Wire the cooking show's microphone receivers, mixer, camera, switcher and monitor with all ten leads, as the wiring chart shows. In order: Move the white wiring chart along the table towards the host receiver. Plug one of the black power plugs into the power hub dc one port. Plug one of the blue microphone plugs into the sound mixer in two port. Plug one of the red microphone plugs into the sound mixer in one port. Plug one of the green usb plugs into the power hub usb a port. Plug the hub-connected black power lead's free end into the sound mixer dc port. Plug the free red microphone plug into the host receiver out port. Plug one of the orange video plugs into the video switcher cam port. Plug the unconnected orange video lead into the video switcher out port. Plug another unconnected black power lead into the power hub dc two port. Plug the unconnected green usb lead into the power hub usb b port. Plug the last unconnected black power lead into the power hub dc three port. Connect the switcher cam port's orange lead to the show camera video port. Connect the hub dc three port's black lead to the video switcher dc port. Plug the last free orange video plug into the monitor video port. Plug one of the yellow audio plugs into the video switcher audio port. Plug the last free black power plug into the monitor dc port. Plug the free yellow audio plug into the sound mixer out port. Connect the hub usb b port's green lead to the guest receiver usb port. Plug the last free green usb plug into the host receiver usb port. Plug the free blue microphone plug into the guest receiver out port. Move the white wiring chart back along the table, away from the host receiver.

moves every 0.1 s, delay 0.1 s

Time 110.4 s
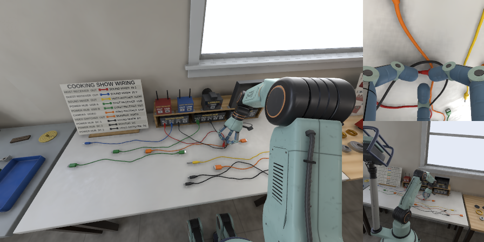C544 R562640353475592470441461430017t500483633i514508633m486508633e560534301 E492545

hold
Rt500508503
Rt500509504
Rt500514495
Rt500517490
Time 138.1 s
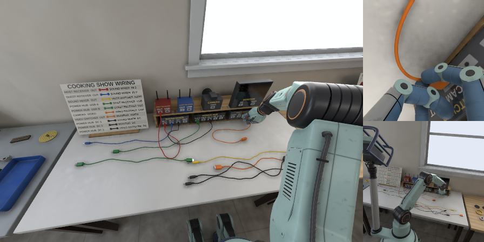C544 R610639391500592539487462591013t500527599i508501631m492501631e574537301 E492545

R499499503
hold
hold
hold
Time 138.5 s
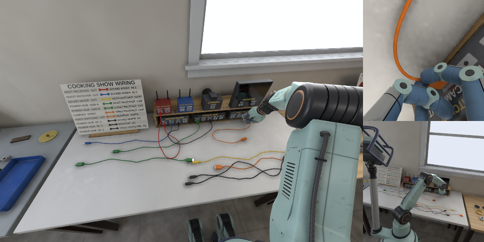C544 R610639392500592539487462591013t500527599i508500630m492500630e574538301 E492545

R499500504
R499500507
R499500508
R499500509
R498500510501500500500
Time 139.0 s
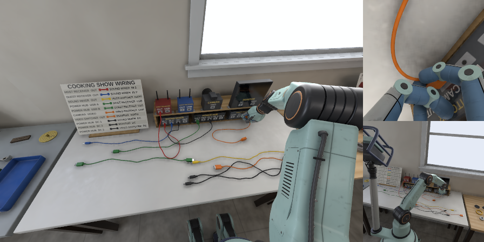C544 R610639394500592539487462591014t500527599i508497629m492497629e574539303 E492545

R498500511
R498500512
R499501511
Rt500500501
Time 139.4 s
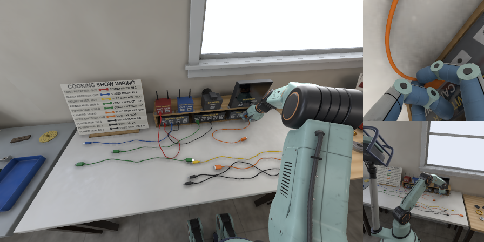C544 R609639397500592539487461591016t500527599i508493627m492494627e575541304 E492545

Rt500501502i493505499
R500500503m507505498
R500501497i493505499
R501501493
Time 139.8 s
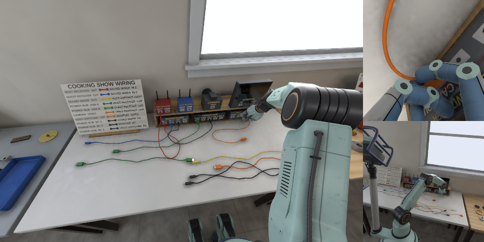C544 R609639396500592540487461591017t500528601i509493627m492493627e574540303 E492545

R501501491
R501501493500500500500t500499498
R501500496m508498494
Ri493499495m508498494
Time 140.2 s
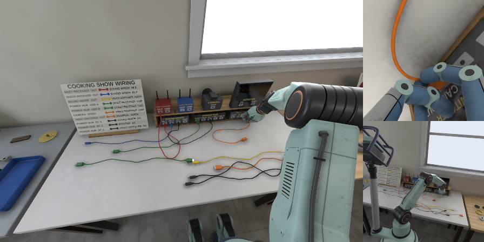C544 R610639393500592540487460591014t500528600i508500630m492500630e574538301 E492545

Ri492499496m508499495
Rt500490515i502504503m498504503
R501500496t500464531i506507503m494507503
R501500495t500465528i506508502m494508502
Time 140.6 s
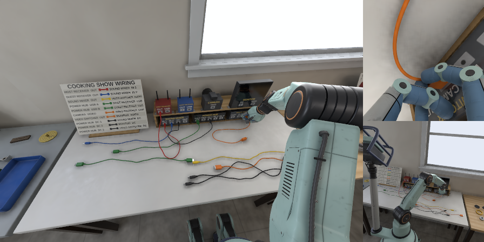C544 R610639393500592540487461591011t500523607i509502632m491502632e574538301 E492545

R501500496t500473517i505508501
R500497496t500484508i501503500m500502500
R500489493499503501500t500489505i499499500m501499500
R501482490498507501500t500491503
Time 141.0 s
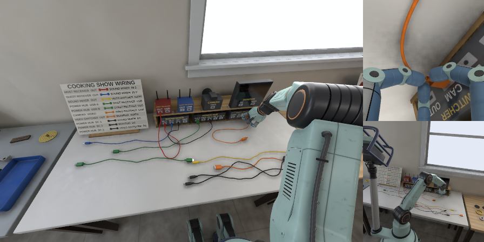C544 R610638391500592540487461591013t500489632i514509633m486509633e574536299 E492545

R503480482497511502500t500497501
R507482475496515502500t500501499
R514486473496517502500
R520491475497518502500t500502499
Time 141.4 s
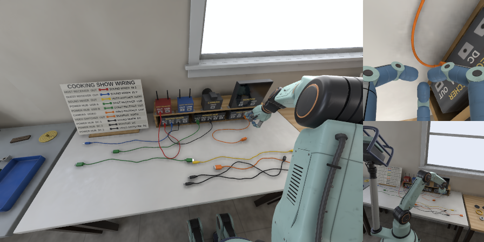C544 R612630382505593535506465593014t500484633i513507633m487507633e572528293 E492545

R524495477497518502500
R527497477497518501500
R527498477497518501500
R526499478497517501500
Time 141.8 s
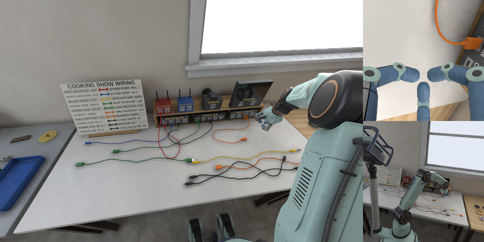C544 R623628371511595529532468589013t500485632i513507633m487507633e574526289 E492545

R526500478497517501500
R527500477498518500500
R527500477498518499500
R527500478499518499500
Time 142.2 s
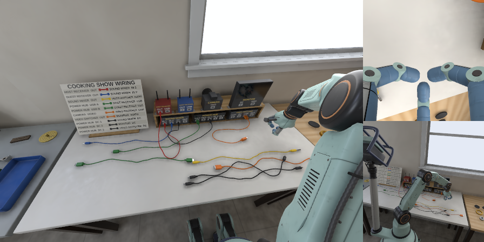C544 R635628361517596523555472579013t500485632i513507633m487507633e577525287 E492545

R527500478499518499500
R527500478499518499500
R526500478500518499500
R527500478500518498500
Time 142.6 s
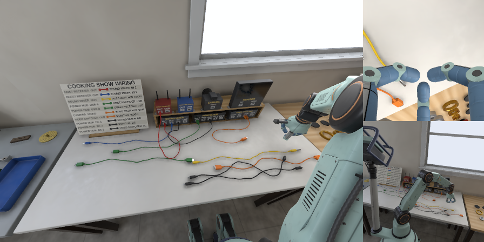C544 R647628351523596516574472561013t500485632i513507633m487507633e580525285 E492545

R527500478500518498500
R527501478500518498500
R527501478501518497500
R526502479501517497500
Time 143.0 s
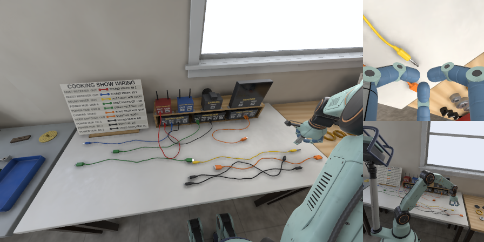C544 R659628341529595509587469538013t500485632i513507633m487507633e584526284 E492545

R526505479501517497500
R526509480501518496500
R523516482502518496500
R519521485502516496500
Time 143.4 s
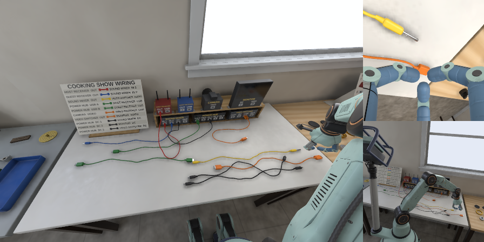C544 R670631332535593503593465513013t500485632i513507633m487507633e589529284 E492545

R513523490502512497500
R506520496501508498500
R501512499
R500503500500501499500
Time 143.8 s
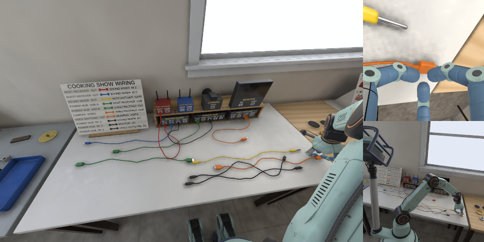C544 R675640328539592498592461497013t500485632i513507633m487507633e593533286 E492545

R500500500
hold
Rt500507504
Rt500509503
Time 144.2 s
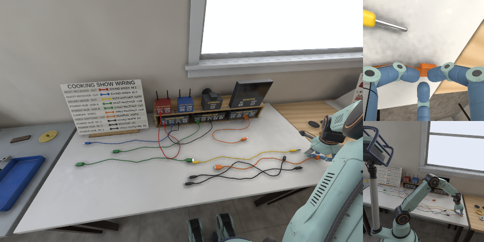C544 R675640328539592498592461497012t500487633i513507633m487507633e592533286 E492545

Rt500515495
Rt500517490
Rt500517489
Rt500515488
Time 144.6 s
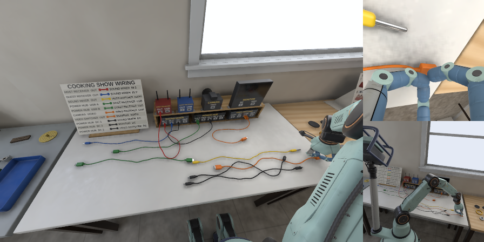C544 R675640328539592498592461497007t500505627i513508633m487508633e592533286 E492545

Rt500514486
Rt500513485
Rt500512484m500500499
Rt500509486
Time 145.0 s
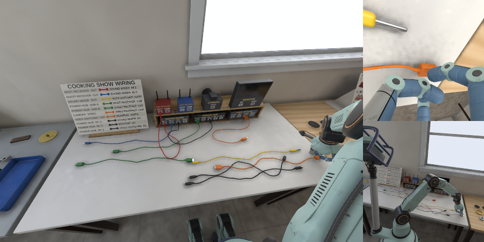C544 R675640328539592498592461497018t500523610i513507633m487507633e592533286 E492545

hold
hold
R499500500
R497502499
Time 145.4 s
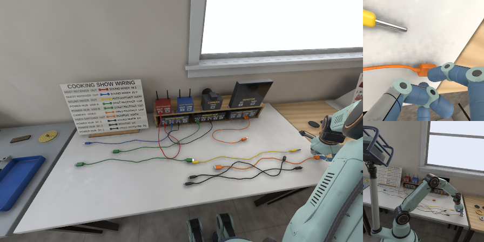C544 R675640328539592498592461497022t500528601i513507633m487507632e592533286 E492545

R496503499t500501501
R495503499
R495503499
R495504499500501500500t500499498
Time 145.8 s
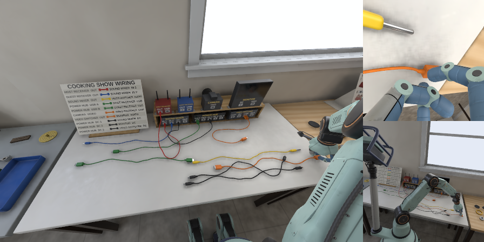C544 R673642327539592498592461497022t500528602i513507633m487507632e592532286 E492545

R495504499
R496503499
R497504499500500501500
R499505499
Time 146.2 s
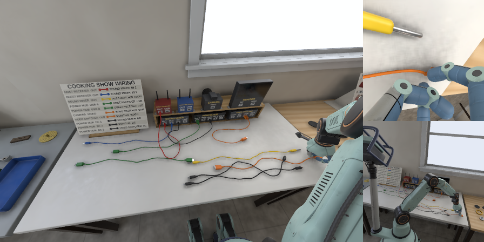C544 R671643327539592498592461496022t500527599i513507633m487507632e591532287 E492545

R500506500
R500506500t500501501
R500505500
R500505500t500501502
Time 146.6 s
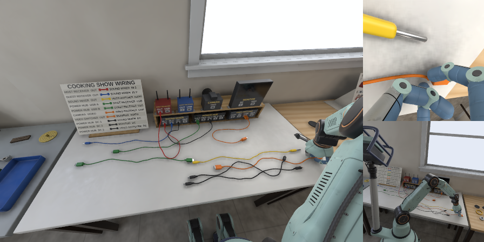C544 R671646327539592498592461496022t500528600i513507633m487507632e592533287 E492545

R500506500
R500500500t500499499
Rt500499498
hold
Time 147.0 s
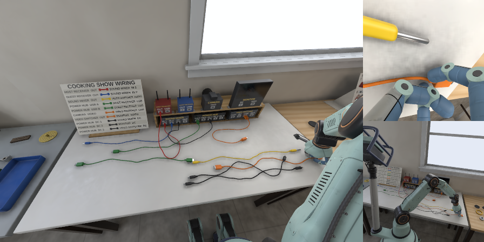C544 R671646327539592498592461496022t500527599i513507633m487508632e592534288 E492545

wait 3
R502499500t500500501
R504499500t500501502
R506499501t500501502
R505499501
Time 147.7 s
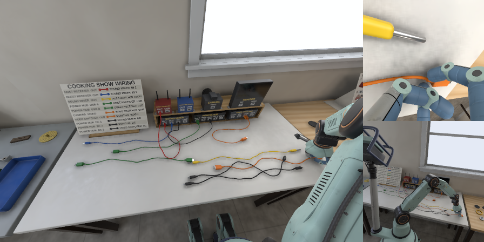C544 R672646327539592498592461496022t500528601i513507633m487508632e593534288 E492545

R503500501t500499498
hold
hold
hold
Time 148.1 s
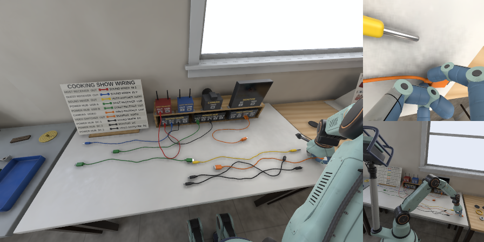C544 R673646327539592498592461496022t500527599i513507633m487508632e593535288 E492545

Ri494497501m506496501
Ri491495495m508495496
Rt500501501i491495494m509495495
Rt500501502i490494491m510495493
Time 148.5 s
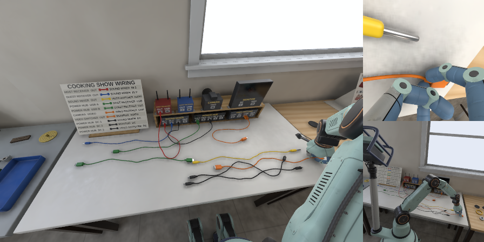C544 R673646327539592498592461496015t500527599i509504632m491504632e593535288 E492545

Rt500501502i489496491m511496492
Ri488498491m512498491
Rt500499498i488500491m512500491
Ri488500492
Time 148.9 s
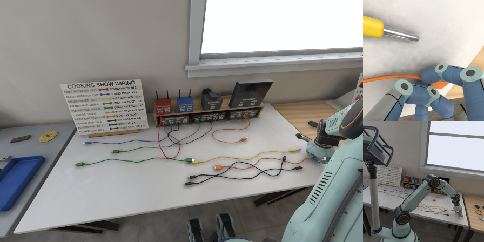C544 R673646327539592498592461496014t500528601i508501630m492501630e593535288 E492545

Rm512500492
hold
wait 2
R498488501500496501500
R495477504499491502500
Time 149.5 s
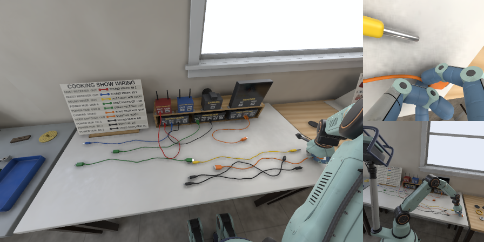C544 R673645327538592498592462497013t500527599i508501630m492502630e593533287 E492545

R490472509498487503500
R487473513497484504500
R484476517498483504500
R482479520498483504500
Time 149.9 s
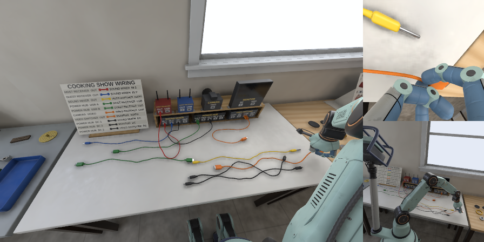C544 R669634332534594503592466517013t500527599i508501630m492502630e588528284 E492545

R481481521498483504500
R482482521499482504500
R482483520500482503500
R481485520500483503500
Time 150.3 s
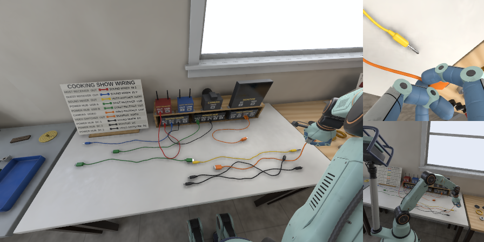C544 R660625342527596510586471542013t500527599i508501630m492502630e584526284 E492545

R480491521500483503500
R479497522500482502500
R478503522500482502500
R477505522500483502500
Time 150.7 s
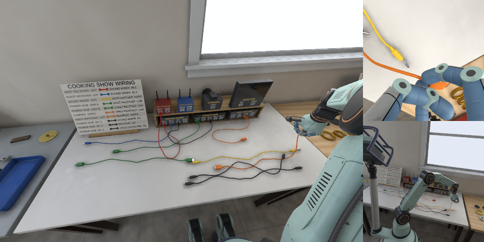C544 R651622351521597516573474564013t500527599i508501630m492502630e582526285 E492545

R476505522501483502500
R477504522502482501500
R477505523502482501500
R477505523502482501500
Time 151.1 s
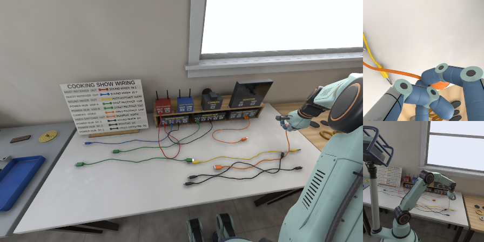C544 R641624361514597522553474581013t500527599i508501630m492502630e580528288 E492545

R476505522502482501500
R477505522503483500500
R477506523503483500500
R478507522503482500500
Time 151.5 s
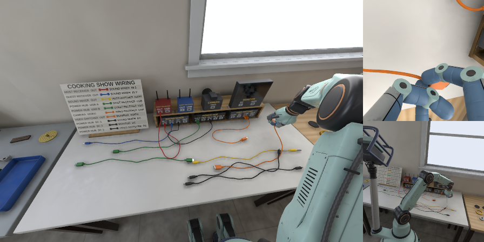C544 R630627372507596528530472591013t500527599i508501630m492502630e578530292 E492545

R479510520504482499500
R482515519504483499500
R487519522504484499500
R493521524505485499500
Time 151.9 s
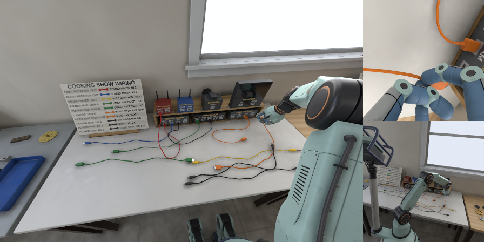C544 R622632381500594533505467594013t500527599i508501630m492502630e579535297 E492545

R499517522504487499500
R502511518503491499500
R502505510
R501502504501499500500
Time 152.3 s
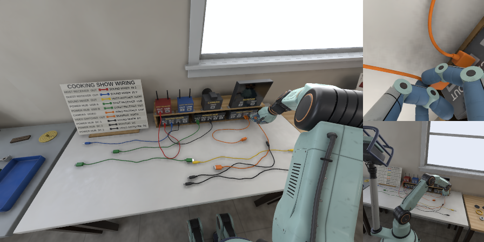C544 R621639390495593537489463592013t500527599i508501630m492502630e581541301 E492545

hold
hold
hold
R499499501501501496500
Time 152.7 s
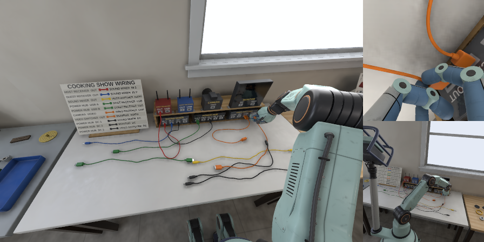C544 R621639390495593538488462592013t500527599i508501630m492502630e582541301 E492545

R499500503501502492500
R500501504500502494500
R501502505
R502503505
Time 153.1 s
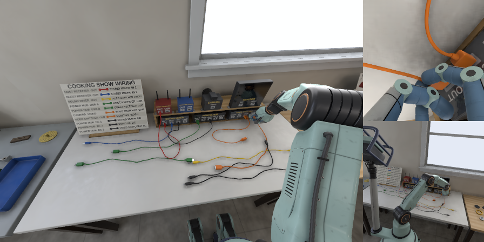C544 R622639392503592538487463592013t500527599i508501630m492502630e580541302 E492545

R502502505
R500501504
R499500503
hold
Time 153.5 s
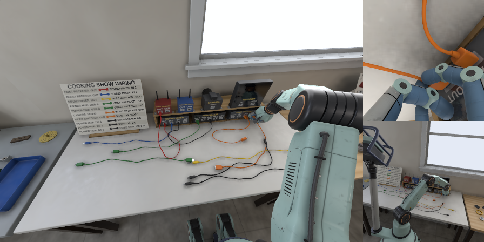C544 R622640393503593538488463592013t500527599i508501630m492501630e580542303 E492545

hold
hold
R500499504
R499499507501499500500
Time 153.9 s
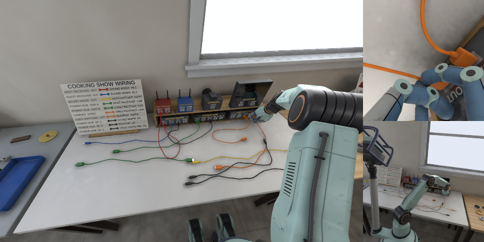C544 R622640394503592538488463592013t500527599i508501629m492501629e580543303 E492545

R499500509
R499500510
R498500510501499500500
R498500511m508503497
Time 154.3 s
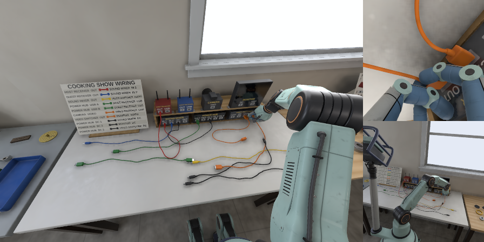C544 R622640396502592539487462591013t500527599i508497627m492497627e580544304 E492545

R499501512t500501501
R499500511501500499500t500501502i488505496m508505498
R499500510i492504498m509506498
R499500508
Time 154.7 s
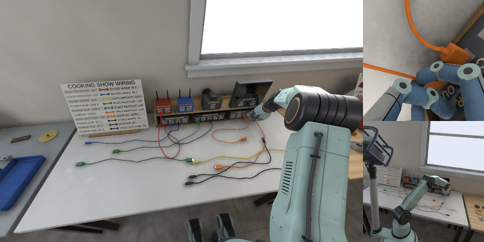C544 R621640398503592540486461591016t500528601i508494626m492494626e580545306 E492545

R500500503t500500498m505504499
R501500497
R502501493
R502501491t500499500
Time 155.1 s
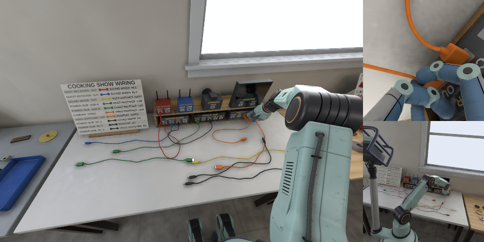C544 R621640397503591540486460591015t500528599i508496627m491496627e580543304 E492545

R502500493i492501496
Rt500500501m507498495
Ri492498494m507498495
Rt500501502m507499496
